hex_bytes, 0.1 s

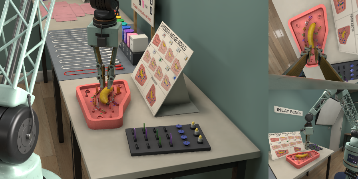R -111 725 1626, 0 100 2, 98 1 -19, 14. Base. Camera 1653, 0 42 91, 100 0 0

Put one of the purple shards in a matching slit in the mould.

6F58AB7FA8097F87A2EB9800800800
